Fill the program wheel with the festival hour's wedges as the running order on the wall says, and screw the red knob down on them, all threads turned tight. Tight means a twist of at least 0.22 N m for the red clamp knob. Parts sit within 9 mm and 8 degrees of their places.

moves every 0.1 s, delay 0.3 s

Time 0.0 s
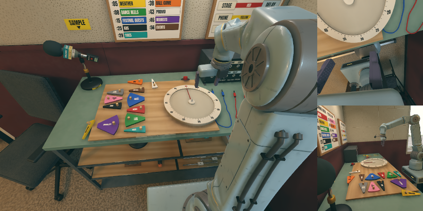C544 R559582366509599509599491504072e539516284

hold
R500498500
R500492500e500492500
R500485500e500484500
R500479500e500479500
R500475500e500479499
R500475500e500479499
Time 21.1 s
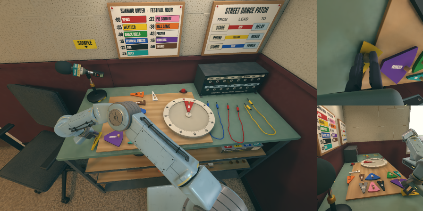C544 R408662359525589537570456557012e468585327

R520474508499502502500e523474510
R536482514500503504500e535470518
R548488519500504505500e545467520
R555490520500505505500e550467519
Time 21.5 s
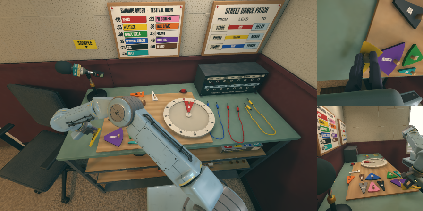C544 R412652360524590537571458557012e474576329

R558492522500506506500e552470517
R558494522500505506500e552474513
R559496523500505506500e552476510
R560496523500505506500e552479508
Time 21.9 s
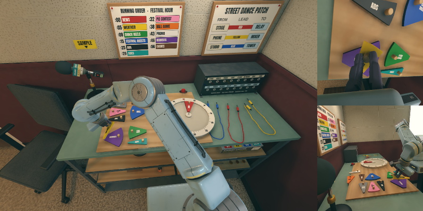C544 R434648369519591536578464551012e494562337

R560497523501506506500e552482506
R560498523501506506500e551485503
R560498523501505506500e550487501
R560499523501505505500e550489499
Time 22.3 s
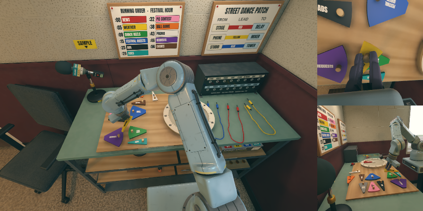C544 R460646378514593535585471545012e517553340

R560499523501505505500e548492498
R560500523501505506500e548494496
R560500523501505506500e547496495
R561500523502505506500e547499494
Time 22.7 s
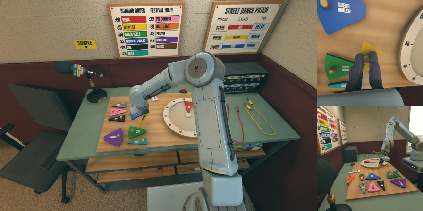C544 R486646388509593535590477538012e539548340

R559501522502505506500e545502494
R559502522502505505500e544505493
R560502523502506505500e544508493
R560503523502506506500e544511493
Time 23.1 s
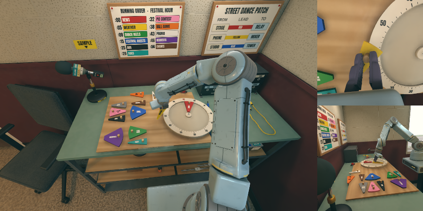C544 R516646399502593537595486529012e559548337

R561504523503505506500e544514493
R560505522503505505500e542517492
R559506522502505505500e541521493
R556508521502505505500e539524494
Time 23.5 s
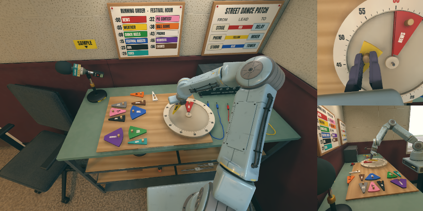C544 R538647408498592540597493522012e578553334

R545510516502504504500
R528512510502502502500
R512512505
R504512502
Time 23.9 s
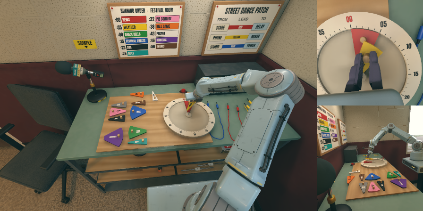C544 R561651416494590543599499515012e594562332

R500509500
hold
R500501499
hold
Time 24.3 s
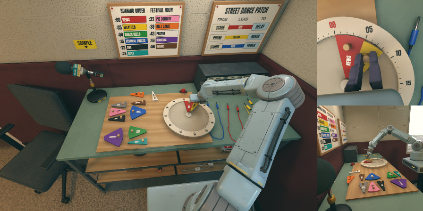C544 R565655418494590544599499515012e596566333

R500500500
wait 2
R500502500500501500500
R501505500
R501506500
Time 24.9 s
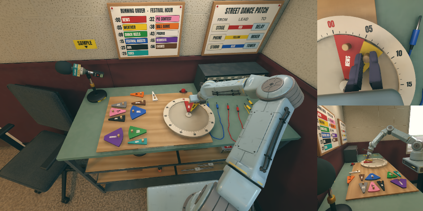C544 R565656417494590544599500514012e596566333

R500506500
R499505500
R499505500
R499505501
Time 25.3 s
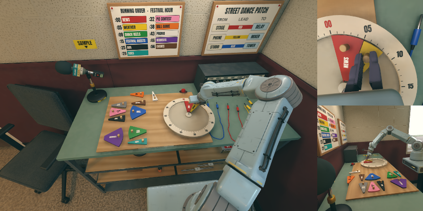C544 R565658417494590544599500514012e596566334

R499505501
hold
hold
R501501500500500500510
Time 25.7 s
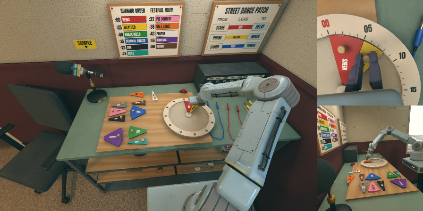C544 R565660418494590544599500514012e596568335

R501500500500500500509
R502493500
R501484500
R496480498500498500500
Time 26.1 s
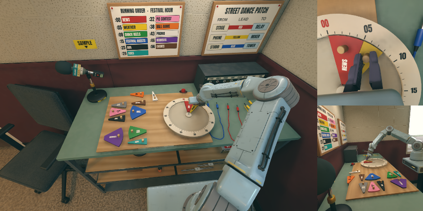C544 R565660418494590543599500514022e596568335

R488480494500495500507
R470482486500489500500e499489493
R453485479500483500500e496489495
R445489475499481500500e492491499
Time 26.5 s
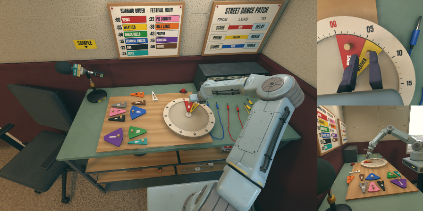C544 R561651416492590543598500519028e596564332

R443492474499480500500
R441494473500479500500
R441496473500478500500
R442498473499479500500e488503511
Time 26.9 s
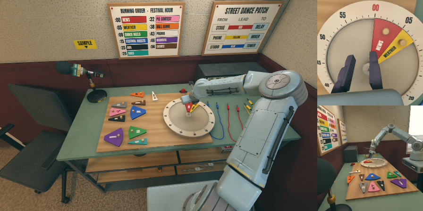C544 R541647406482590539590500543029e593559331

R442499473499479500500e486506514
R441500473499479500500e482506516
R441501473500479500500e478507517
R441502472500479500500e476510519
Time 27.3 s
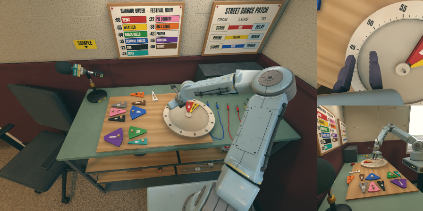C544 R513646393469590530569499572029e586559335

R444503473499480500500
R443504473499479500500
R443506473500480500500
R443508473500480500500e464519522
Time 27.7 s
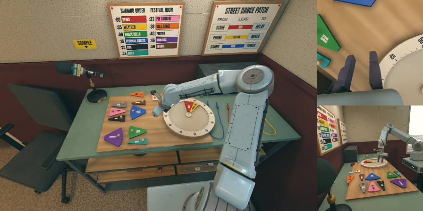C544 R490647382463591520546500589029e575563344

R446511474500480500500e464523522
R459514480499485500500e469521517
R472514486500490500500e477516511
R488513494
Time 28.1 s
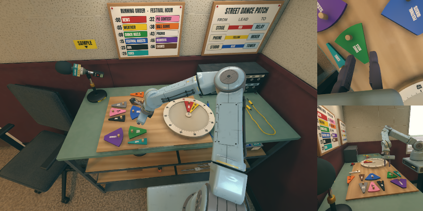C544 R466651371459591508518500598029e560571353

R496511498
R500506500
hold
hold
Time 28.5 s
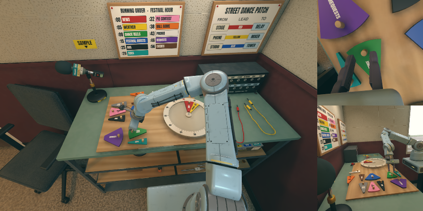C544 R458656367458591504509500600029e553575356

hold
R499506497
R499513495500499500500
R499515495
R500514497
